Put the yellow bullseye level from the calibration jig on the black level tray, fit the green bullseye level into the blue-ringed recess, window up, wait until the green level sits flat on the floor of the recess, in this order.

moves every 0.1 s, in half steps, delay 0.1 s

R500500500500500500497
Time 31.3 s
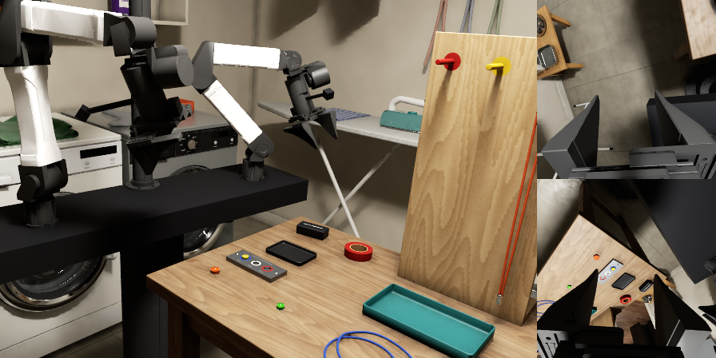C518 R449569486529592525500474596075 L547577591540591496428529437075

R508508501499498498500
R523522499497498497493
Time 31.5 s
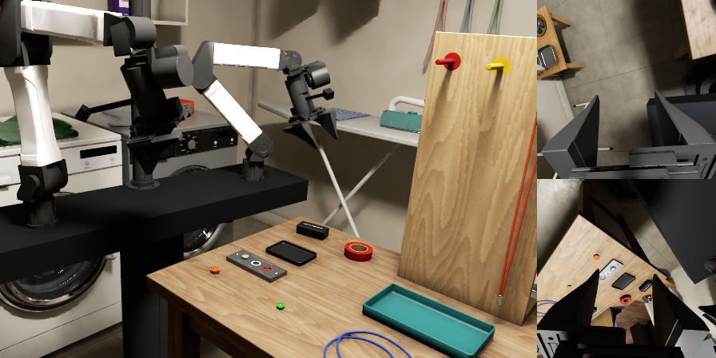C518 R449569486529592525500474596072 L547577591540591496428529437075

R547542497494494492500
R571564495491492486490
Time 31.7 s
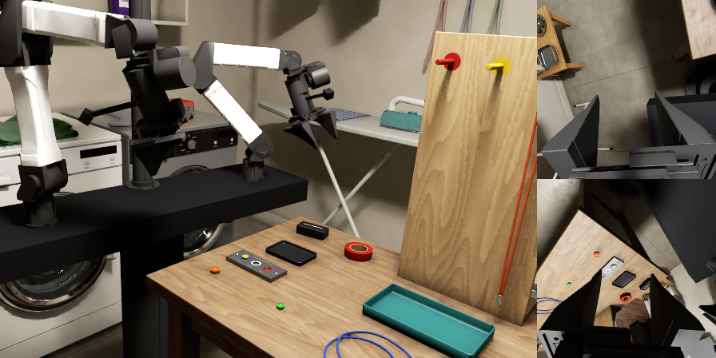C518 R452571486531592524499475597065 L547577591540591496428529437075

R591580497489490481500
R600586498487488475490
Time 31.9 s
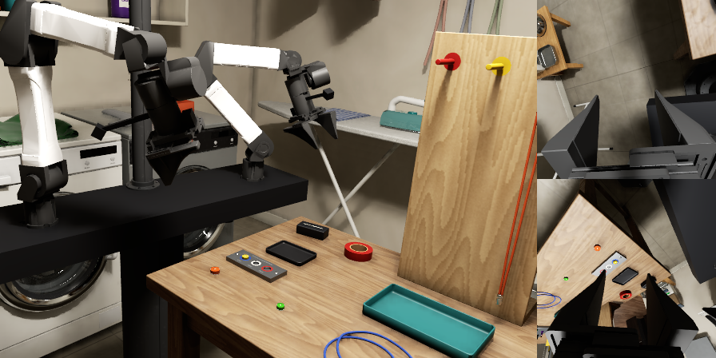C518 R460577485536591522494478597055 L547577591540591496428529437075

R605590504486488470500
R604592512486488470489
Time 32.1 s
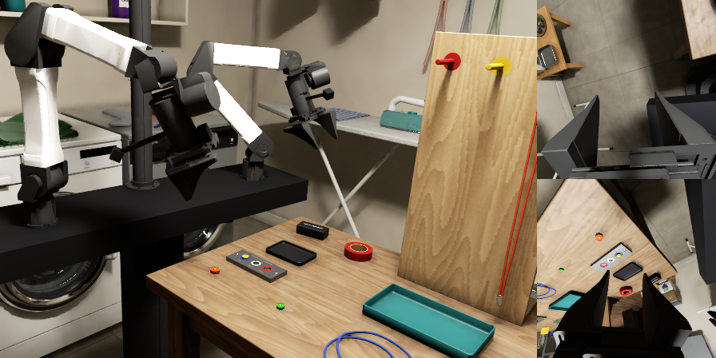C518 R470585485544588520489484598045 L547577591540591496428529437075

R599592519486488470500
R594592526487488469493
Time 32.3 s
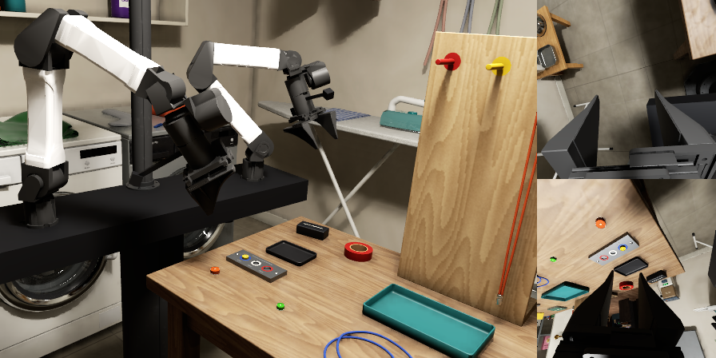C518 R481593486553583517483490598034 L547577591540591496428529437075

R576586525491490474500
R556578524493492482500
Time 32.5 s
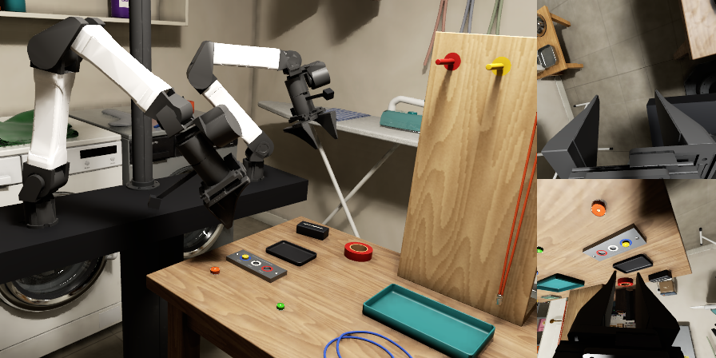C518 R488599488559579516480495598027 L547577591540591496428529437075

R534560516497496490500
R520542509
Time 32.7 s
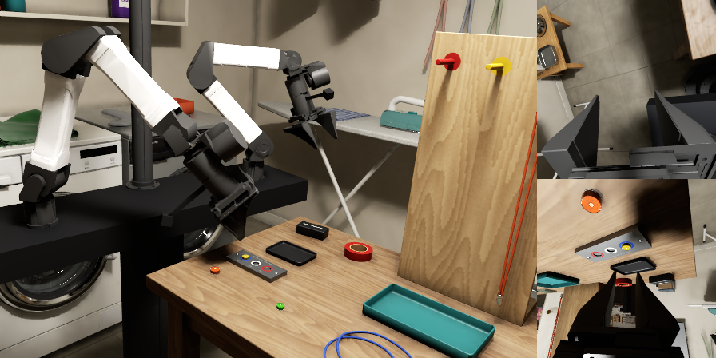C518 R495607490565574516477499597027 L547577591540591496428529437075

R509526505
R503518503
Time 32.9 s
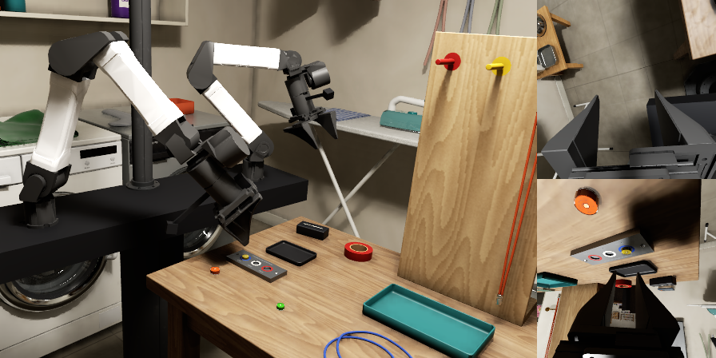C518 R497609491567573517477499597027 L547577591540591496428529437075

hold
hold
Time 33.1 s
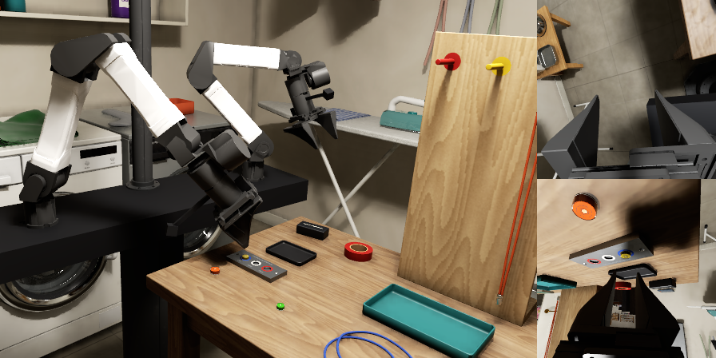C518 R497611491566573517476499597027 L547577591540591496428529437075

R503506503
R503516500497496500500
R502530499496492498500
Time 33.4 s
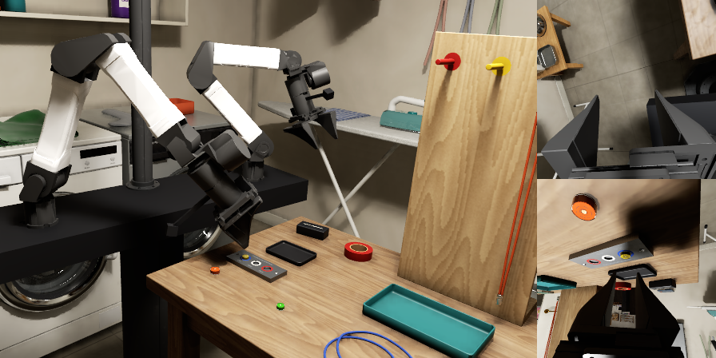C518 R497611491566573517476499597027 L547577591540591496428529437075

R500540500494490499500
R498542501496490501500
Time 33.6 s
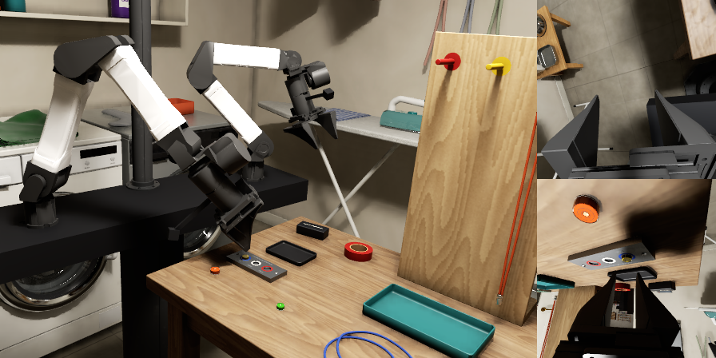C518 R498613491566573517474501596027 L547577591540591496428529437075

R499534498497494500500
R497524503
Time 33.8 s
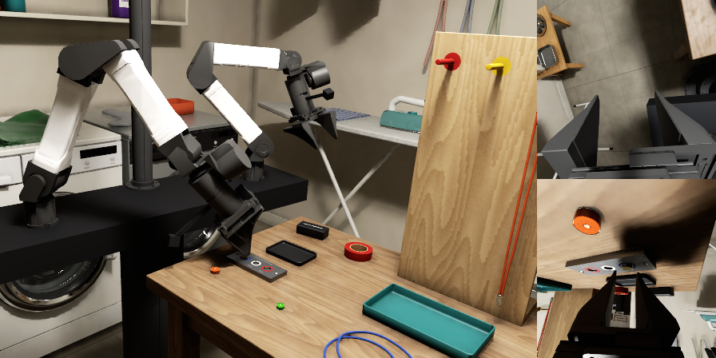C518 R498616490566573518471503596027 L547577591540591496428529437075

hold
hold
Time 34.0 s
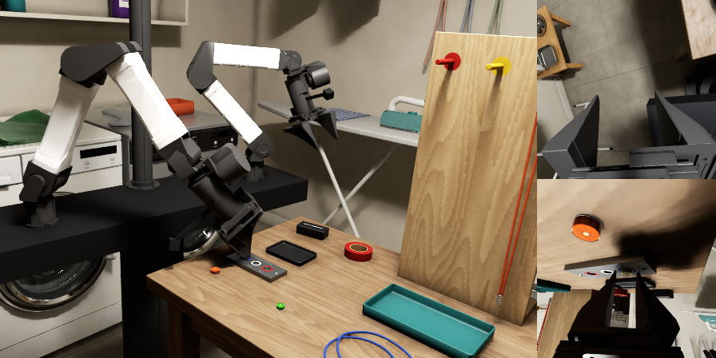C518 R498618490566573518471503596027 L547577591540591496428529437075

hold
R498504501500500500494
R502500499500500500483
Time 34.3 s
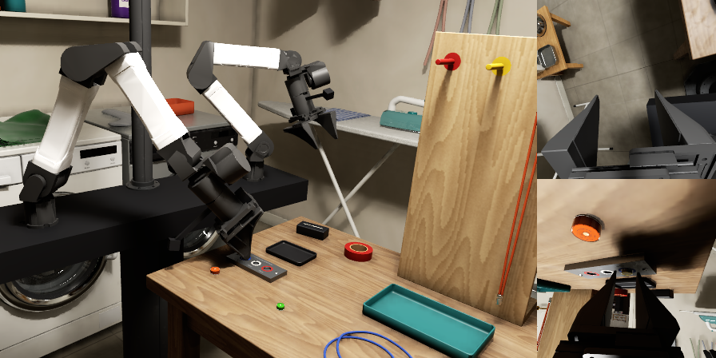C518 R498617490566573518471503596027 L547577591540591496428529437075

R500500497
hold
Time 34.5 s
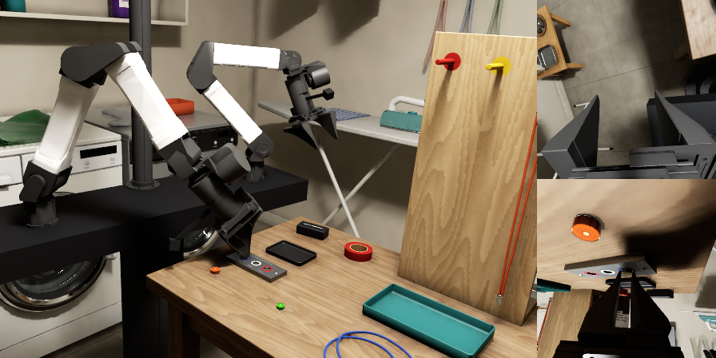C518 R498617490567573517471503596014 L547577591540591496428529437075

hold
R502498499500500500496
R504486502500500497504
R511474507
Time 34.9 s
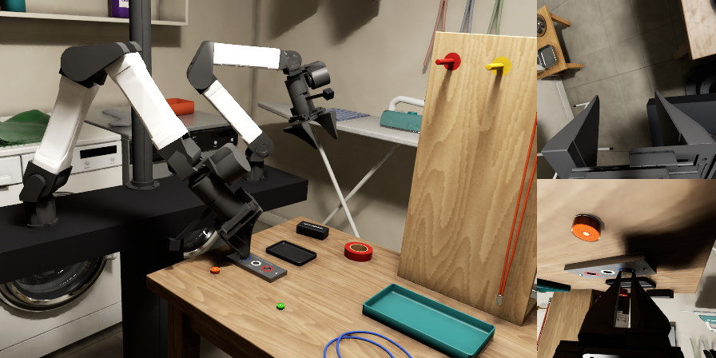C518 R498617490567573517471503596014 L547577591540591496428529437075

R526466512500500500500
R548466523500498500500
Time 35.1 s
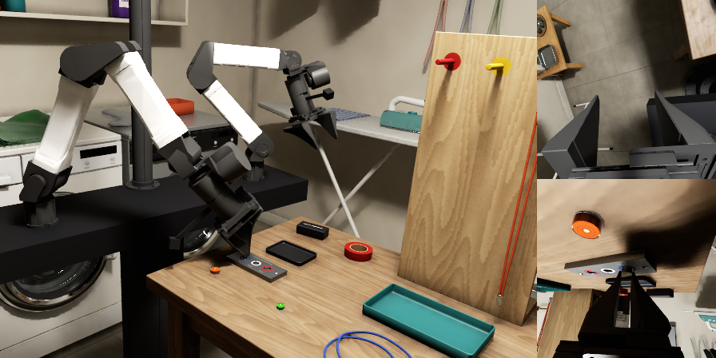C518 R498616491566573518471503596014 L547577591540591496428529437075

R579472538502496499500
R597492547
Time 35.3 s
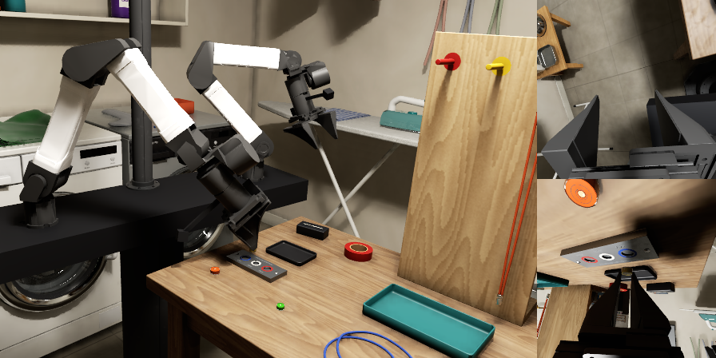C518 R504612493566572518470503595014 L547577591540591496428529437075

R595512548501498504500
R578524544499498506500
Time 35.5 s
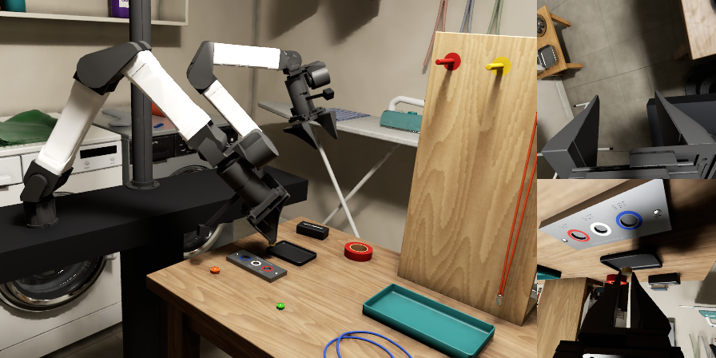C518 R515610498567571520469503595014 L547577591540591496428529437075

R548530530501498504500
R526530515
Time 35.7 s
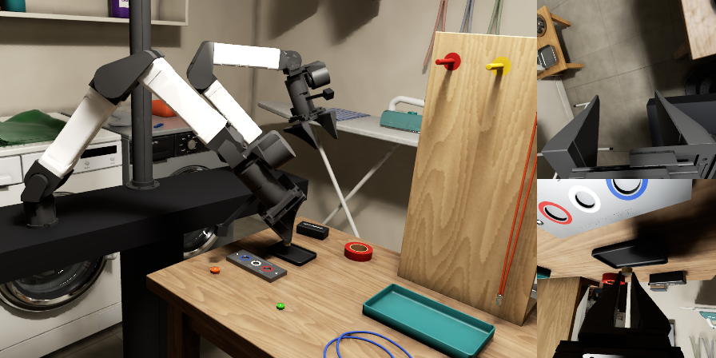C518 R522612501566572520468503595014 L547577591540591496428529437075

R508524506
R507514505500500500500
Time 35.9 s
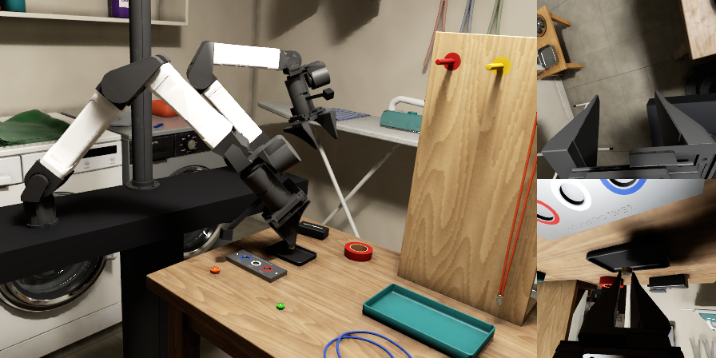C518 R523615502566573521468502595014 L547577591540591496428529437075

R505506503
hold
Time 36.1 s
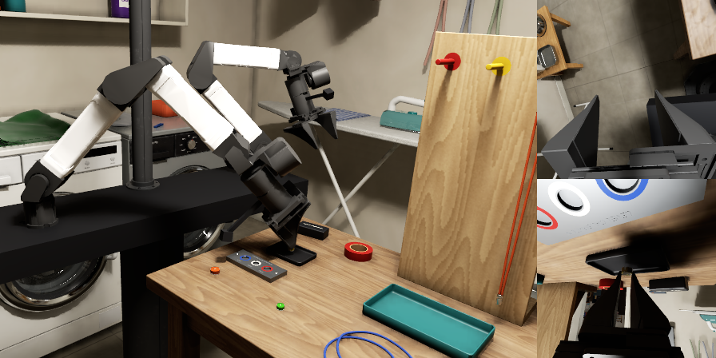C518 R523615502565573521467502595014 L547577591540591496428529437075

hold
R500514503
R497522503500500503500
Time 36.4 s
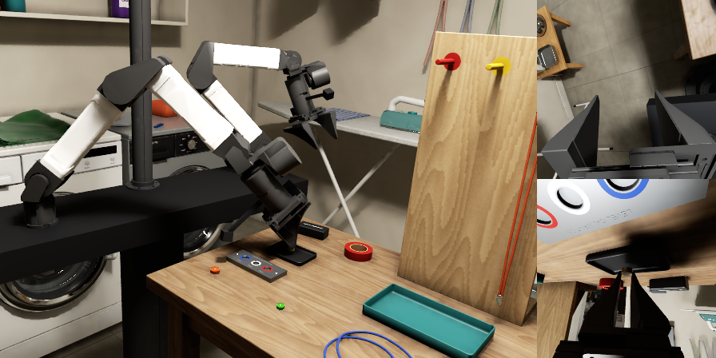C518 R523615502566573521467502595014 L547577591540591496428529437075

R495530504
R497534505
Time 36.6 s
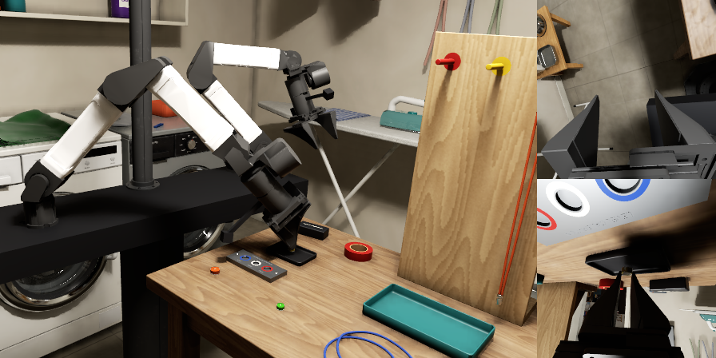C518 R523616502566573521467502595014 L547577591540591496428529437075

R498532504
R497528503
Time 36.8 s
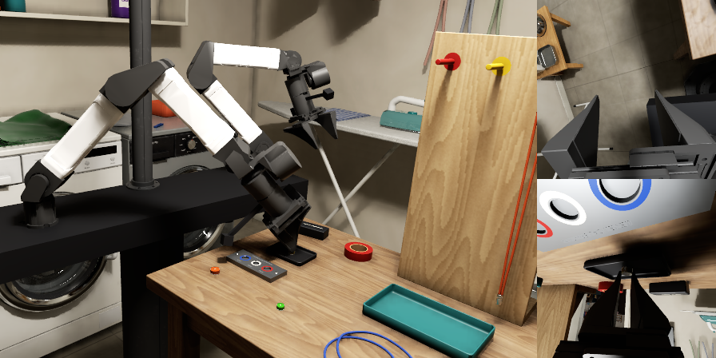C518 R524618503566572521467502594014 L547577591540591496428529437075

hold
hold
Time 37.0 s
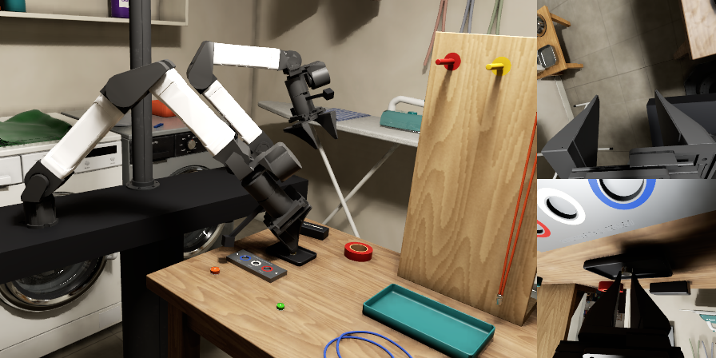C518 R524618503567572521467503594014 L547577591540591496428529437075

hold
R497512500500500503512
R500500497500500500500
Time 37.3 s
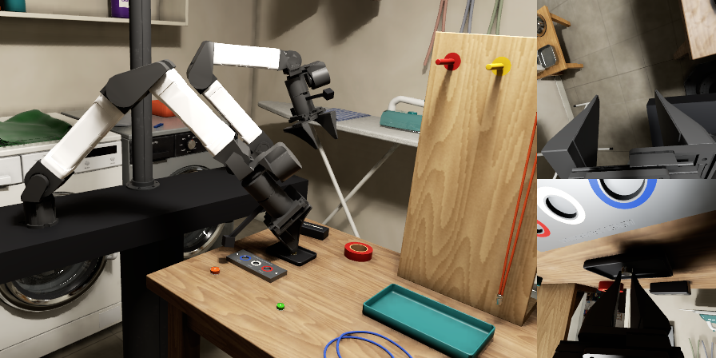C518 R524618503567572521467503594014 L547577591540591496428529437075

R502498499
R501498502500500500500
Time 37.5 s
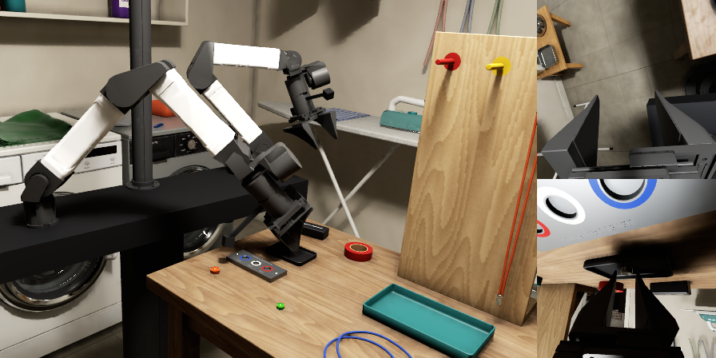C518 R524618502567572521468503595026 L547577591540591496428529437075

hold
hold
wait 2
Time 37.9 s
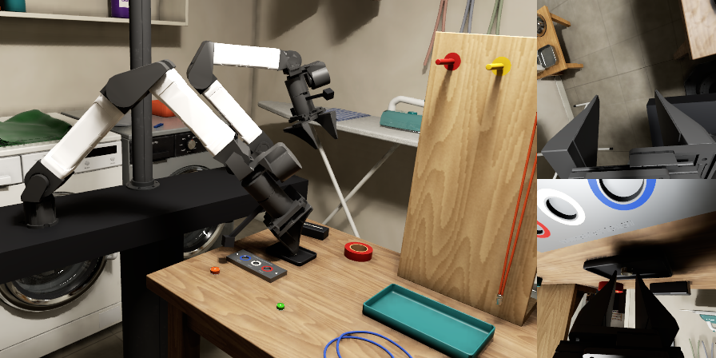C518 R524618502566572521468503595026 L547577591540591496428529437075

R506480501500500497500
R507462496
R506444482500502497500
